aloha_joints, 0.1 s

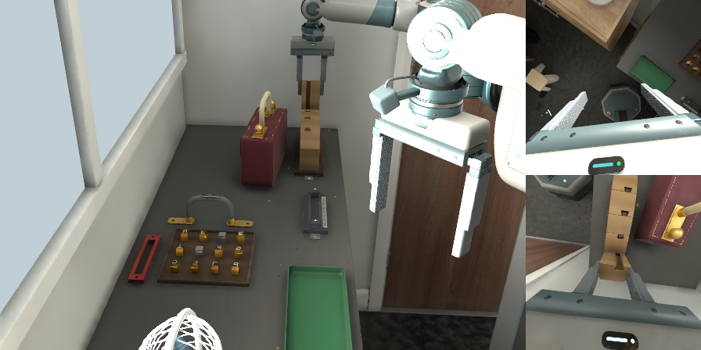R joints 91 138 -87 90 89 -94 -95, -25 -826 179, -1 0 -100, 73 -68 0, 56. L joints 113 18 -90 88 -69 97 -108, 587 30 377, 0 0 -100, 0 -100 0, 128. Torso joints 703. Base. Camera 1169 416 812, -55 -68 -48, -78 63 0
[1.965, 0.308, -1.568, 1.542, -1.196, 1.701, -1.882, 1.00, 1.583, 2.401, -1.517, 1.565, 1.553, -1.635, -1.659, 0.43, 0.703, 0.000, 0.000, 0.000]

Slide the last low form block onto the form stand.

[1.965, 0.307, -1.568, 1.541, -1.196, 1.701, -1.882, 1.00, 1.617, 2.402, -1.581, 1.563, 1.532, -1.594, -1.661, 0.36, 0.703, 0.000, 0.000, 0.000]
